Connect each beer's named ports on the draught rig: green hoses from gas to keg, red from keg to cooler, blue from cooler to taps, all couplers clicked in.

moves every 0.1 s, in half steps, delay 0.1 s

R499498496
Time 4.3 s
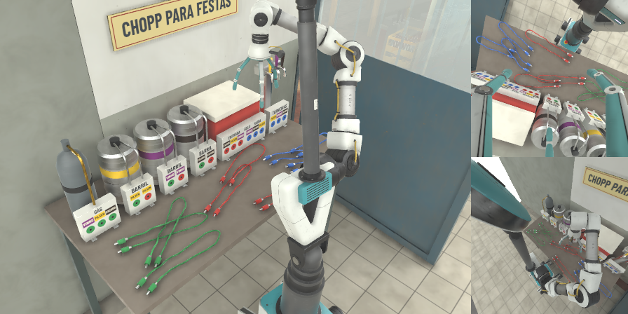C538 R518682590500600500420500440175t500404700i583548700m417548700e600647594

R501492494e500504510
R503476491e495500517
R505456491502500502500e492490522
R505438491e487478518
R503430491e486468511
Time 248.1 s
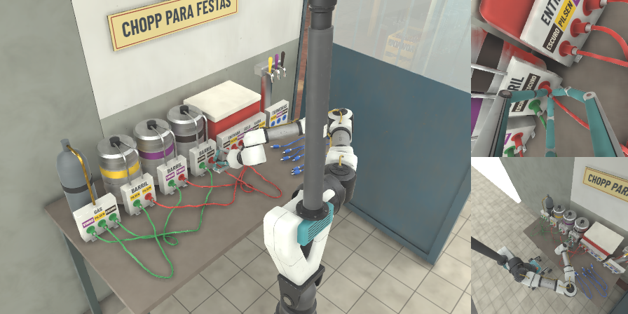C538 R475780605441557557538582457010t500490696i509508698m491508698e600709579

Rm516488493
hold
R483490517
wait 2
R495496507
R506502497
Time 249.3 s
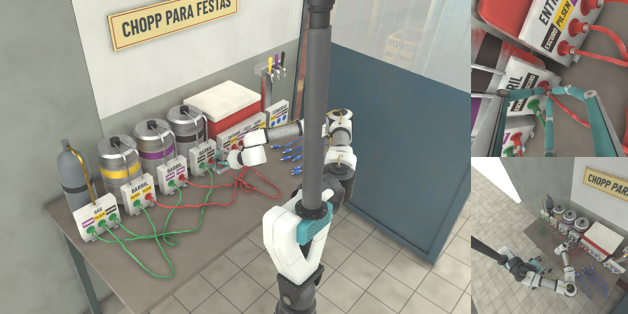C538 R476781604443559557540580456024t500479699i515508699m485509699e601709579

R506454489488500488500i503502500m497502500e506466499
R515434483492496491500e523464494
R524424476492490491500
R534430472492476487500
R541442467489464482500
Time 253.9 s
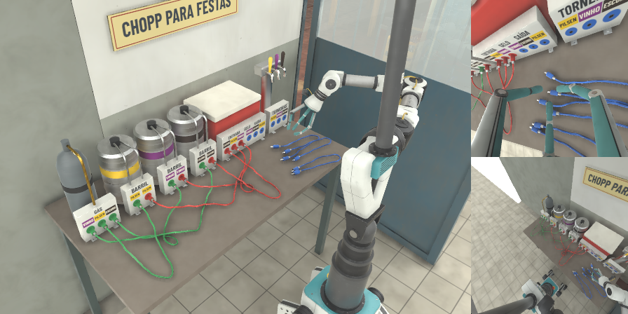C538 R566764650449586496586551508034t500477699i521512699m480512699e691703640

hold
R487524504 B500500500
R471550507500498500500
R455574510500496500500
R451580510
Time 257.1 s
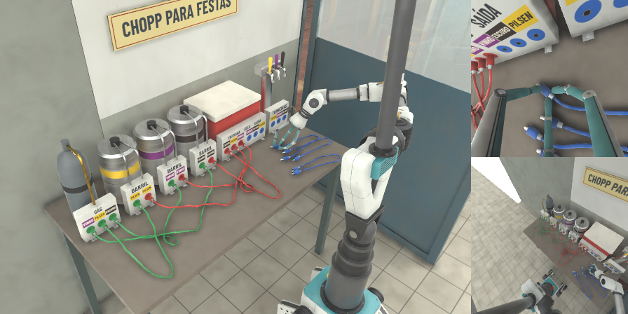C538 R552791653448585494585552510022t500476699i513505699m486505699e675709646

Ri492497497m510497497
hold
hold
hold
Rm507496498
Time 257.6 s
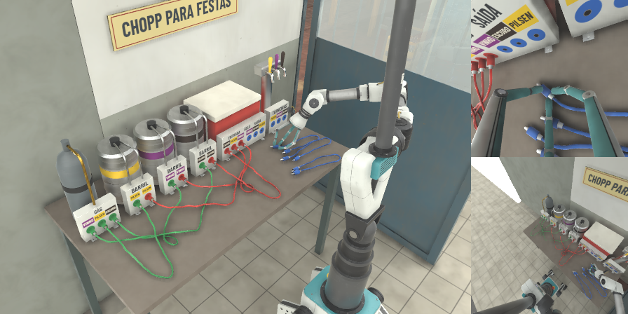C538 R551791653448585494584553510019t500477699i511505699m488506699e675709646

hold
hold
R504480499499504496500m506496498
R507452503499506496500i493496498
R517422515500518498500m506496498
R531408529500530500500i494497497m508497497
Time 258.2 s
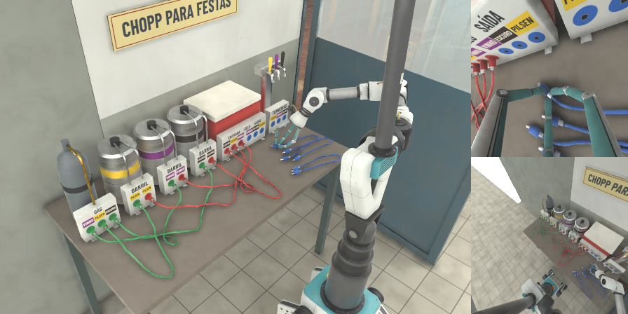C538 R552787654448586495585552508014t500482698i509503698m489503699e676709646

R546420545500546502500i492496497m509496497
R557444557501556504500t500504499i491496496m511496496
R562468562501562506500i490496496m511496496
R564482566503564506500
R560490565503564506500
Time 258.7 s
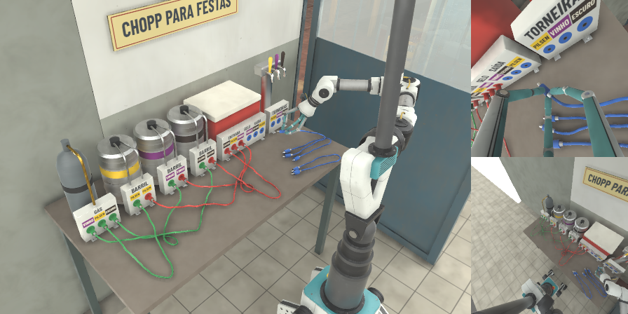C538 R562775666448584513582554479012t500483698i509503698m490503698e686705642

R555492562503562506500
R548496557503556506500m511497496
R542500554505548507500
R530510554508538509500i489497496
R515518554510528510500
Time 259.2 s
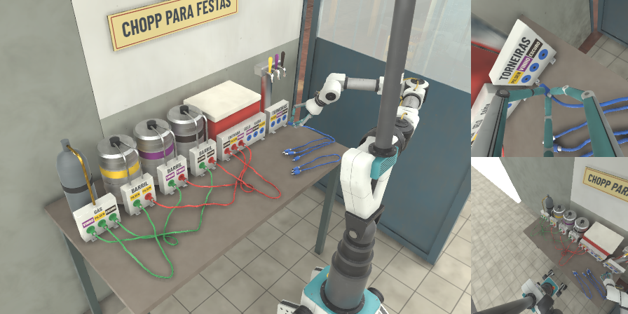C538 R573774680453581535565558451012t500483698i509503698m490503698e693705638

R504526556512518512500
R497530555513512514500m512497496
R494530548512508512500e498504502
R494524536510506510500e494502503
R496514521
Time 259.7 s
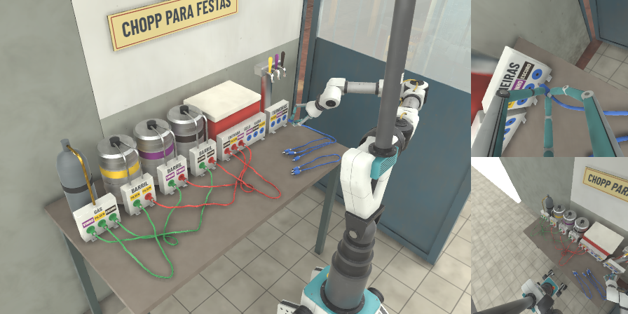C538 R574779692451574546553567448012t500483698i509503698m490503698e694706638

R497504509505502503500
Rm512498495
Ri489497496
hold
Rm512498496
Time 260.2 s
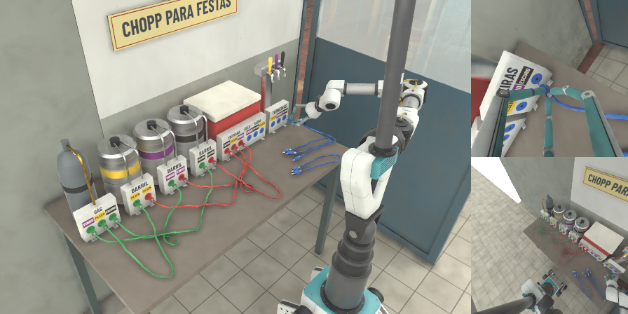C538 R573780694450572549551569450012t500483698i509503698m490503698e693706638

Ri488498496
hold
hold
Rt500502500m513498496
hold
R497498496
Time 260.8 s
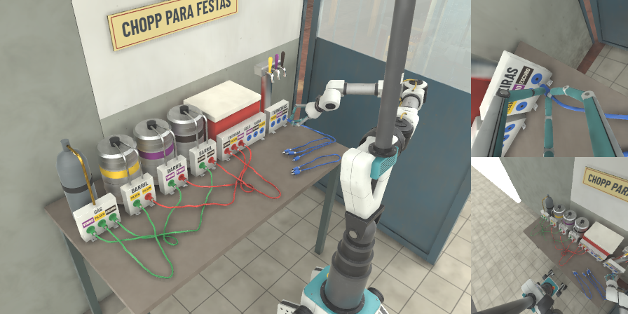C538 R573780694450572549551569450012t500484698i509503698m490504698e693706638

hold
hold
hold
R498498502
R497498507m514498495
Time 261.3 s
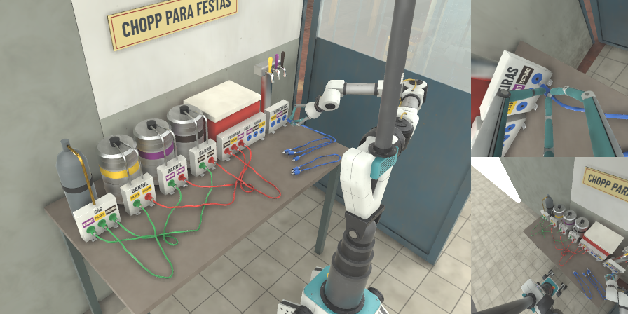C538 R573780694450572549551569450012t500484698i509504698m490504698e693706638

R496496513
R496496513
R494498511t500501499i487498495
R493500507
R491502506
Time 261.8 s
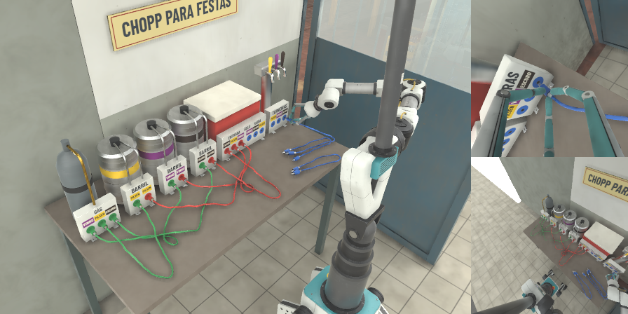C538 R572780697450572549551569450012t500484698i509504698m490504698e692706639

R490502504t500501500
R490500504
R490498504
R491496506500500502500
R491494506i488498496m513499496
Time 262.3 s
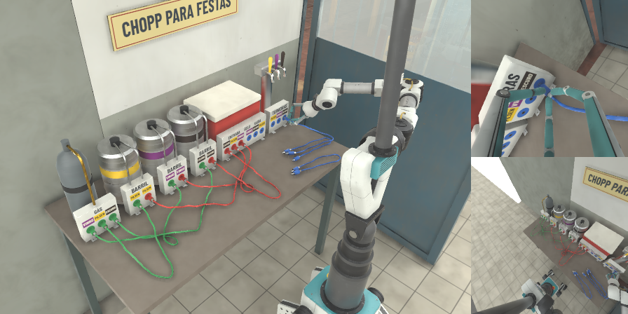C538 R570781699451572549551569449012t500484698i509505698m490504698e690706640

R491494506
Rt500503499i490494496m510494496
hold
Rt500502499
hold
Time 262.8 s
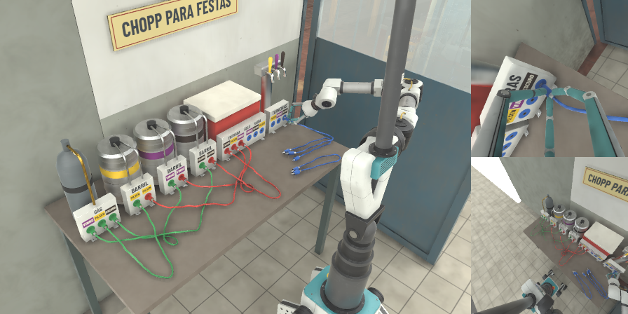C538 R570780699450572548551569449012t500486697i510506698m490506698e689706641

hold
R495498505508502509500t500504499i485491494m515491494
R493498507515502516500t500505498i484490493m516491493
R492498510520500521500i483490493
R489498508522500521500t500503499
R486494511520500521500i483492494
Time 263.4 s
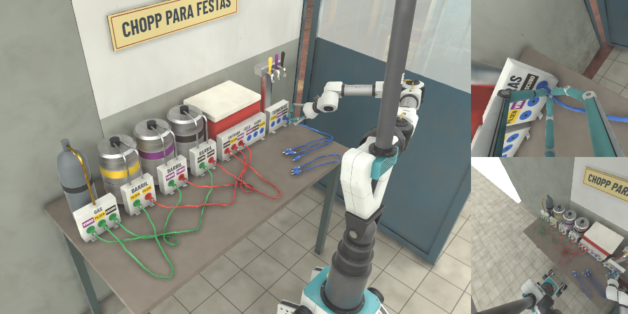C538 R569780700446565553545576454009t500489695i509506698m491506698e691707640

R482492513517500517500t500501500
R478488516t500502500i484489494m516489494
R475488519
hold
R480490516
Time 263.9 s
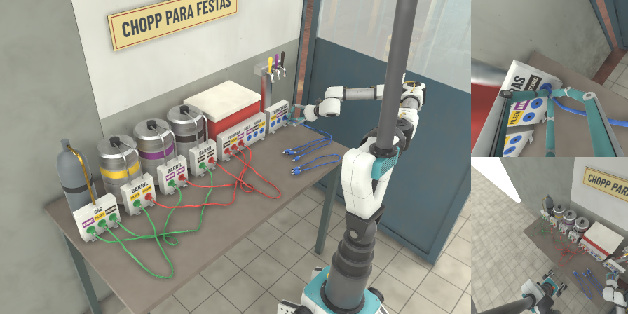C538 R568780701441556558539583460009t500492695i508508698m490509698e692708639

Ri485488494
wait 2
R492496503
R503500493m515487494
R508502488500498502500t500496501i491491496m509491496
R511500484497500496500t500490503i503500500m498499500
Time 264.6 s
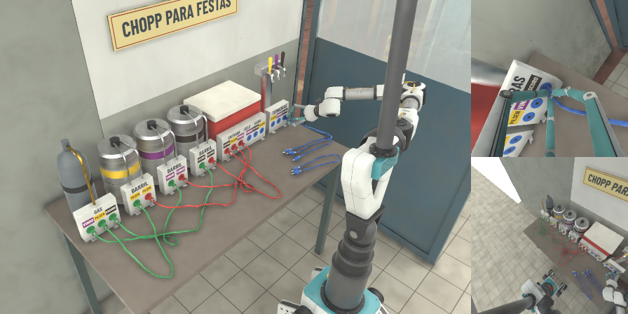C538 R568780701441556558539583460008t500491695i509507698m490507698e692709639

R508496486490500490500t500488504i511506502m491506502
R505494491485500482500t500490503i511508502m490508502
R502494498480500479500e480486512
R498488498478498479500m497502500
R501466492483498485500
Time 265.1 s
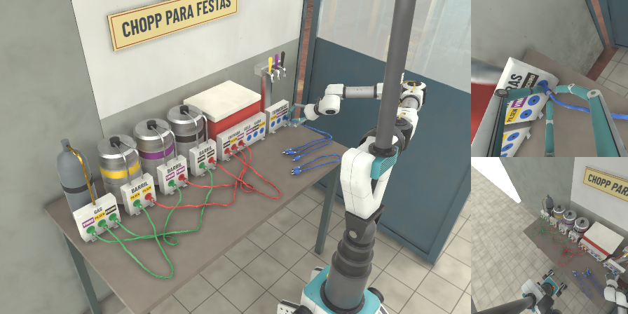C538 R570780700445564554545577454033t500477700i520511700m480512699e692707639

R507442485490498490500
R513426471495492493500
R515424457495482493500
R514438439492468489500
R510454419489452486500
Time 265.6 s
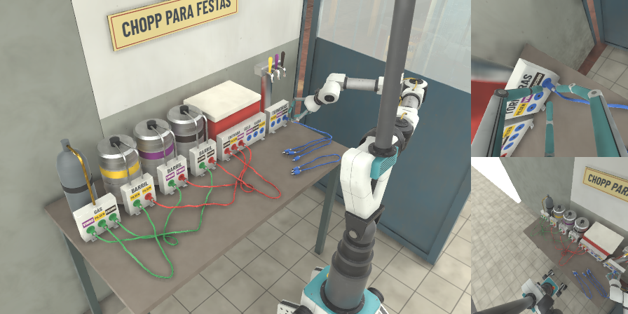C538 R571771696449573546553569450034t500477700i520512700m480512699e693705638

R507474399491438485500
R505486386493428485500
R505498377496424487500
R504500380496424489500
R503506388498430490500
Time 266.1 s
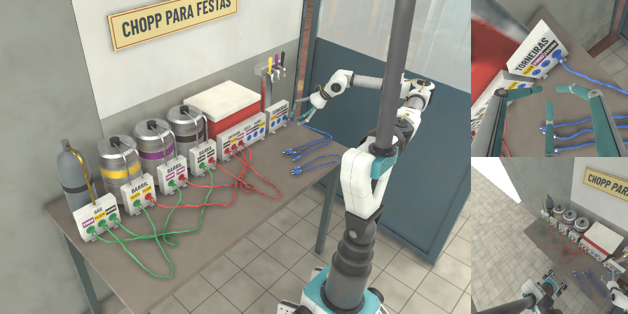C538 R573766675444580520576560474034t500477700i520512700m480512699e699705635

R503510398498438490500
R502522406499448492500
R501536415499456492500
R501554425501464494500
R501564433501472496500
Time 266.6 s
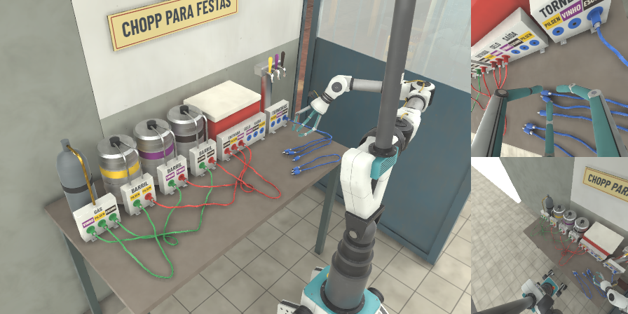C538 R573770653446584495584554507034t500477700i520512700m480512699e699706635

R501564445501480496500
R501552457500486498500e495500505
R501532471500492498500e494496503
Re500498500
hold
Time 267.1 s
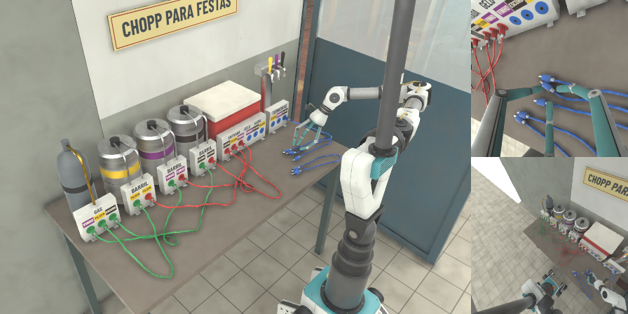C538 R574781642450586488583552520034t500477700i520512700m480512699e697707636

hold
hold
hold
R491502497499502504500t500502499i498499499m501499499
R483504497497502509500t500507498i492496498m507496498
R477512496498502513500t500501500i499499500m500499500
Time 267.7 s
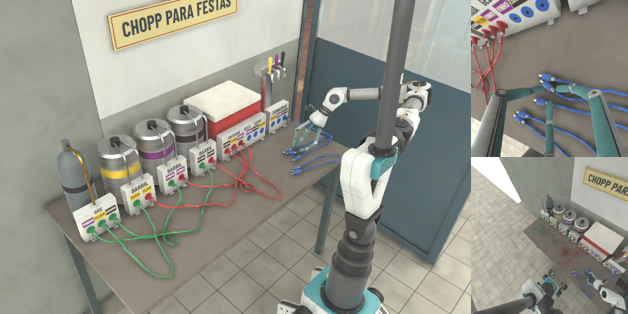C538 R573782641449585487583553520032t500478699i519511699m481511699e697707636

R479520497498502513500t500504499i495497499m504497499
R485532496t500497501i503501501m498501501
R491540497t500498501m499501501
R495540497i503502501
R497534496
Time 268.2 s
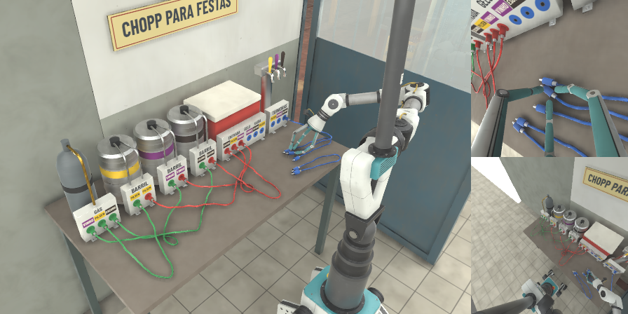C538 R569788641444582487580558518029t500479700i518510699m482510699e696708637

R499522496
hold
hold
Rt500503500i498502501m501502501
Rt500506500i496501501m503501501
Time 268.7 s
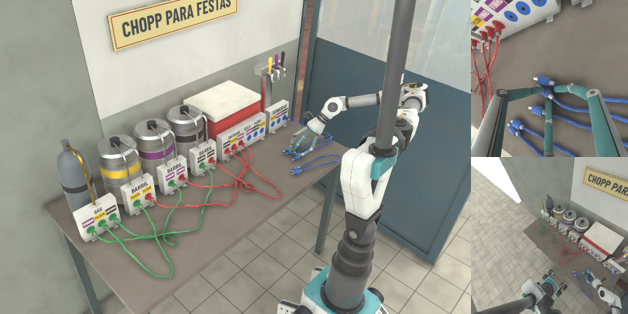C538 R569790641443581487579558518028t500478700i518508699m482508698e695709637

Rt500501500i496501501m503501501
Ri496500501m504500501
Ri496500500m504500500
Ri495500501m500502501
R499506494i495500500
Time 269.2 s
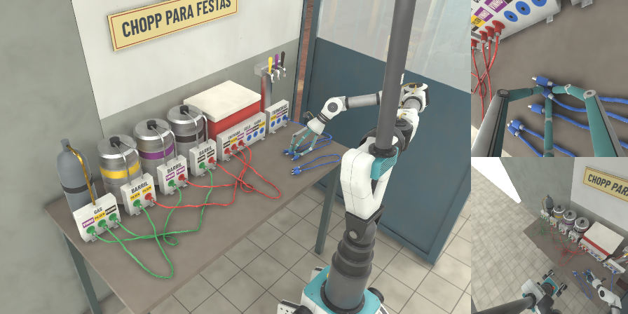C538 R569790641443581487579558518022t500479700i514505699m485506699e695709637

Ri495499500
Ri494499500
Rt500503499i497500499m502501500
Rt500508498i492498497m508498498
Rt500509497i490497496m510497497
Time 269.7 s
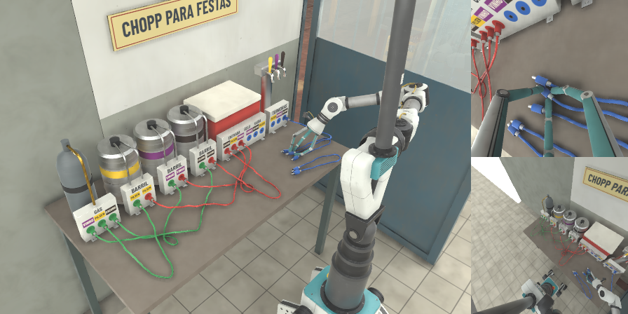C538 R569791641443581487579558518019t500479700i511504700m486506699e695709637

hold
Rm508497498
R501506494
hold
R501506492
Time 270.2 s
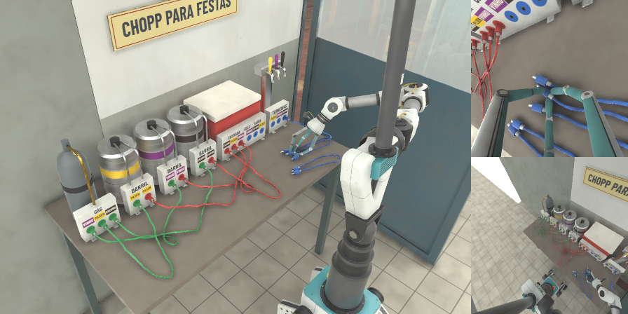C538 R569790641443581487579558518016t500481698i510504699m487506699e696709637

hold
hold
R501506494
hold
hold
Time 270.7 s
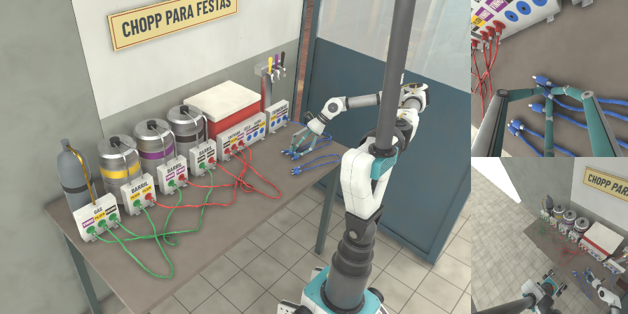C538 R569790641443581487579559518016t500481698i510504699m488506699e696709637

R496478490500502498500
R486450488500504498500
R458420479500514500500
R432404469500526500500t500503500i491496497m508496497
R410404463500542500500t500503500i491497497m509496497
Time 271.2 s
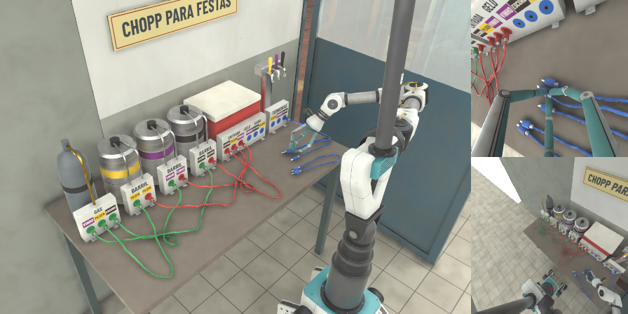C538 R566783639443581489580558515010t500487697i507502698m488505699e695708637

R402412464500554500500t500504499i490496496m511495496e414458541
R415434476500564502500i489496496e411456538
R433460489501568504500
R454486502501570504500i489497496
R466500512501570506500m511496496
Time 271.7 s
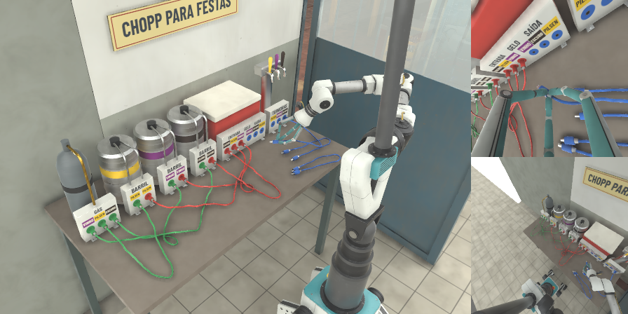C538 R549769636443581512579559483006t500489697i506500698m489504698e679701645

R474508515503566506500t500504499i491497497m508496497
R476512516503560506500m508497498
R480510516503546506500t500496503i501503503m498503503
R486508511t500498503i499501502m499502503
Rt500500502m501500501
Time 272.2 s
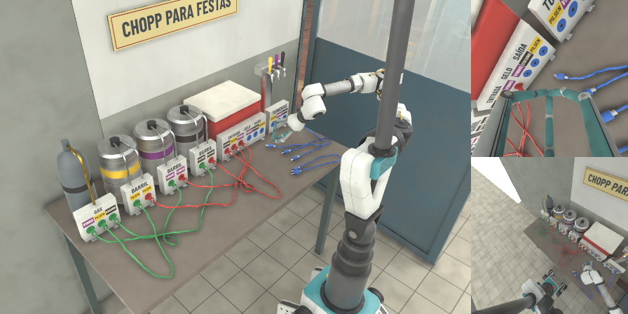C538 R544771641450579536564562454003t500488698i504501699m493504699e662699649

Rt500504500m504498500
Rt500505500m505497500
Rt500501500i504503500m499501500
R505504503500494498500t500494500i509506500m493504500
R508510513497486496500t500488500i513508500m489507499
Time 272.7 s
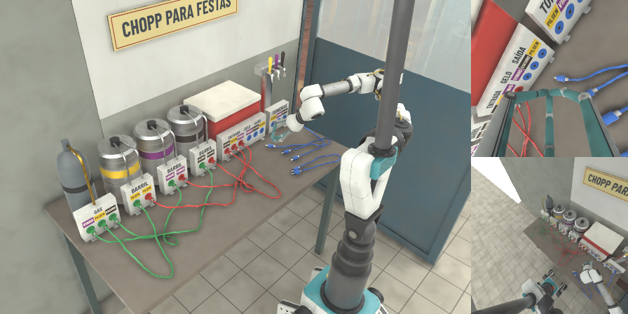C538 R544771642450578537562562453003t500491700i506503700m493504700e660699649

R514520524497476492500t500487500i513508500m488507500
R520526531494468491500
R522530535494462489500
R520530535494462491500
R518526533496464490500
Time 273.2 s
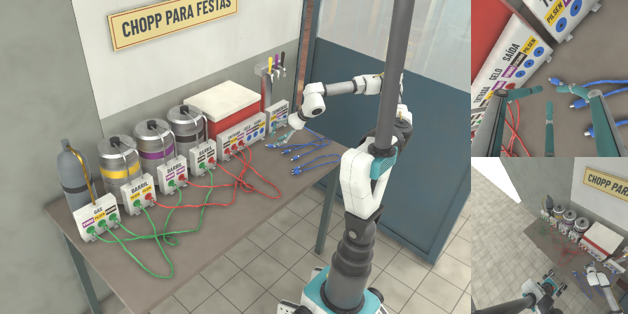C538 R547776647449582525574557464034t500477700i521512700m480512700e668701648

R515524530497468492500
R512520524499474494500
R511516518499480494500
R506510509499486496500
R505504503
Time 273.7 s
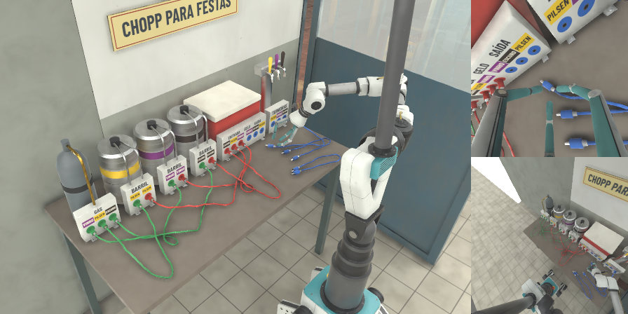C538 R550781652450585513583552478034t500477700i521512700m480512700e674704647

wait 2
R500498498
hold
R496502499
R482514499500498500500
R470528501
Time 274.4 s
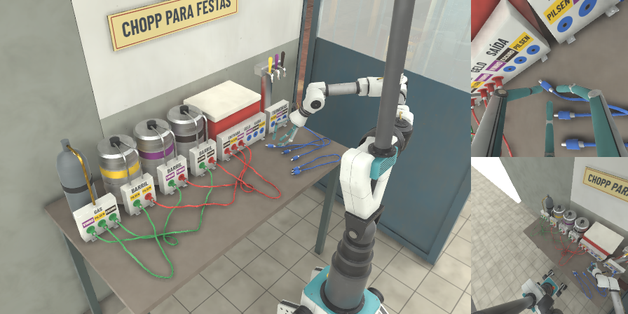C538 R550782652450586512583551480034t500477700i521512700m480512700e674704647

R470540501e469506509
R480542501502498500500
R492538499
R498528498
R500518498
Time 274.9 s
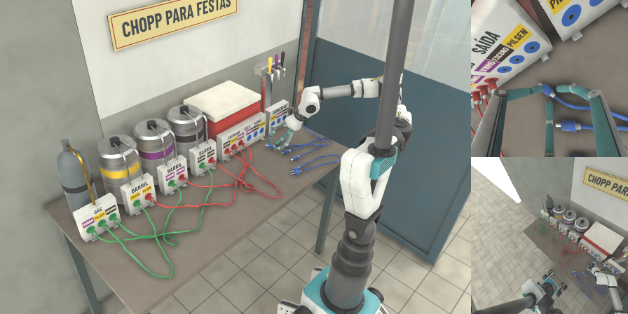C538 R546789653450586511584551481034t500477700i521512700m480512700e668705648

Ri500501500
Rt500501500i499501501m501501501
Rt500505500i496500501m504500501
Rt500501500m504500501
Rt500499500i496500501m505500501
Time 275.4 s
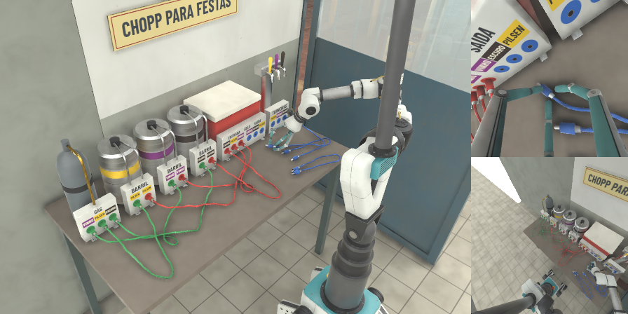C538 R546790653450586512584552481029t500478700i519509699m482508699e668706648

Rt500499500i495499500m505499500
Rm505499500
Ri495499500m505499500
Rm500501500
Ri496499500
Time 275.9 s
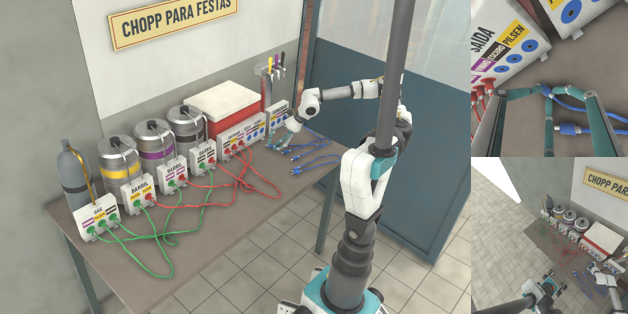C538 R546790653449585512583552482021t500476700i513506699m488506699e668706648

Rt500505499i496499499m506498499
Rt500508498i493497497m511495497
R499506496
Ri493496497m508495497
hold
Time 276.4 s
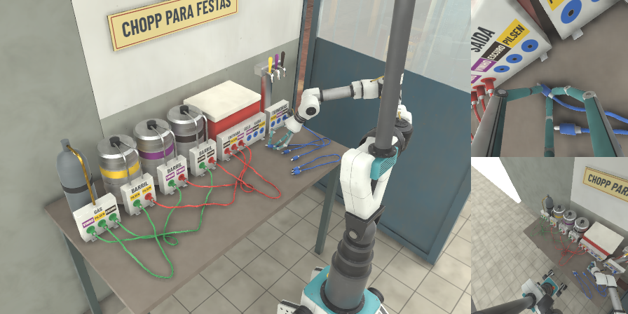C538 R546790653449585512583552482019t500477699i511506699m490506699e668706648

hold
hold
R500476498500502498500
R497446496500506498500i494496498m507494497
R490418492500520500500
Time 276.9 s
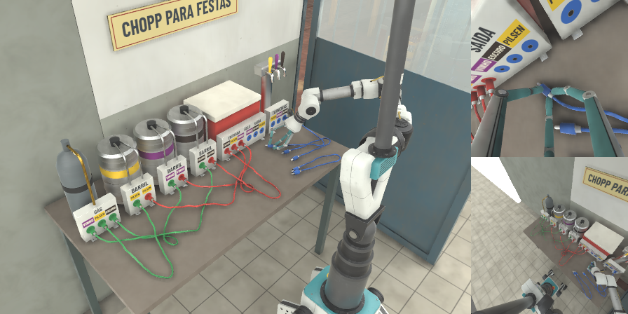C538 R546789653450586512584552481015t500480698i511505699m490504699e668706648

R483408485500534502500i491496497m509496496
R476428480503550506500t500504499i490495496m511496496
R470458479503560508500t500505498i488495495m512496495e445470510
R466486481506560511500t500506498
R463500488511556514500t500505499
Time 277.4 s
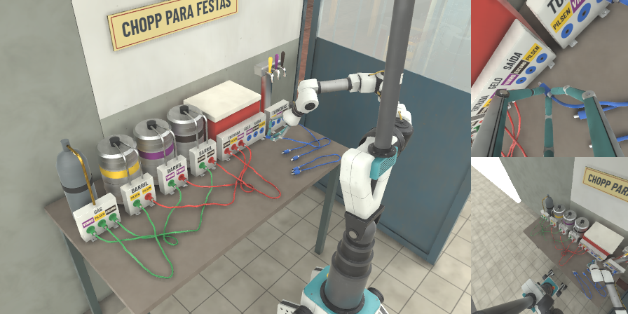C538 R542776652453584526573554459013t500482698i510504698m491503698e663700649

R463514496513544518500i487496495
R462522504516530520500m512496496
R467526508515518518500
R475522506513510516500m512497496
R484514503t500503499
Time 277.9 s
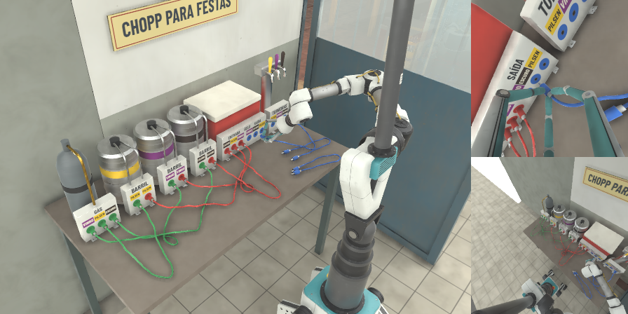C538 R534779654452575546554566448012t500483698i510504698m491503698e650701651

R492506499505502505500
Ri486497495
Rm513497495
hold
R502498498
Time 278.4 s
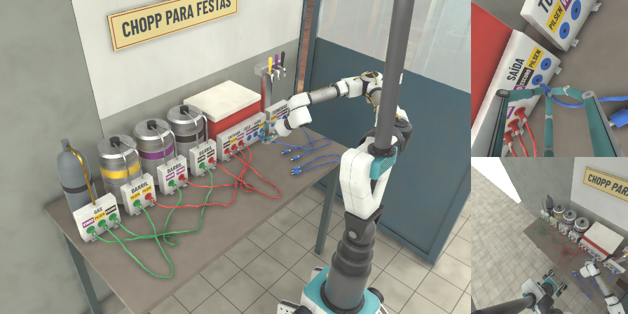C538 R533780654450572549551569449012t500483698i510505698m491503698e648703651

Ri487497495
Rm513498495
hold
Ri486497495
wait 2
R495498505t500502500i486497495
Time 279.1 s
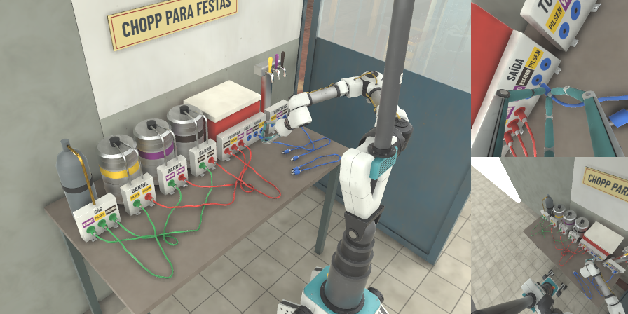C538 R533780654450572548551569449012t500483698i510505698m491504698e648703651

R492498510m514498496
R488498512
R487500508i486498495
R489502506e492496499
R490502504
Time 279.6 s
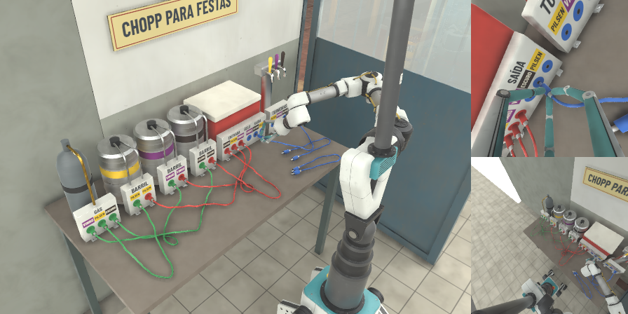C538 R531780656451572548551569449012t500483698i510505698m491505699e648703651

R490502504t500501500
R490500504
R491500506505498503500
R493500507509498505500m513498495
R495500505509498505500
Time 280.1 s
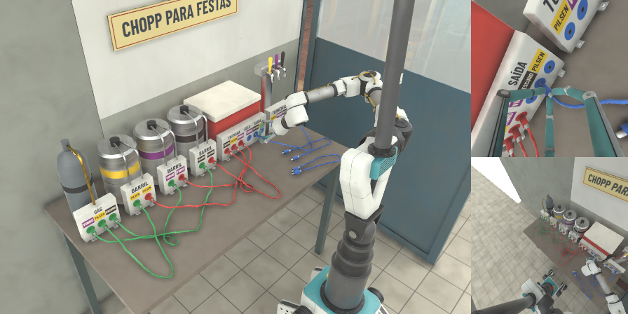C538 R530781658450572549551570450013t500484698i510506698m491506699e646702651

R495500505
Rt500499500
hold
hold
R495494505507500507500t500508497i485488493m516488493
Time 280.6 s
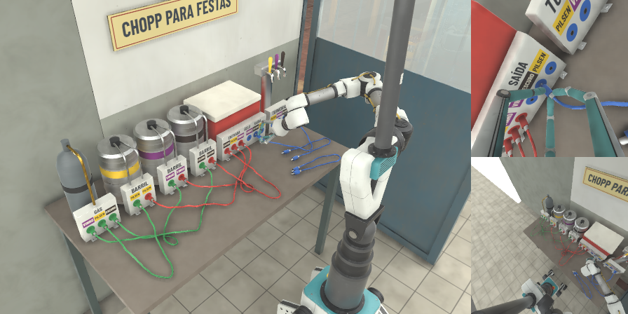C538 R529781658449569551551572453014t500484698i510509698m491508699e646703651

R491492508512500512500i484488493m517488493
R490490512517500517500i483488493
R490492512518500519500i482491493m517491493
R486492515517500517500t500503499
R483490517515500516500
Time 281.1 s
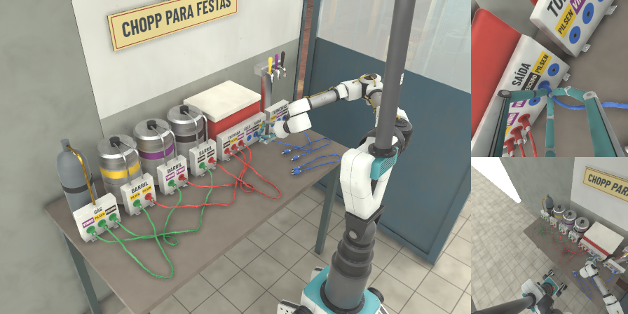C538 R529780659443561555545579459010t500489696i510508698m492507698e647705651

R479490522t500503499i484488493m517488493
R478488524507502507500
Rt500503499i483486493m518487493
hold
hold
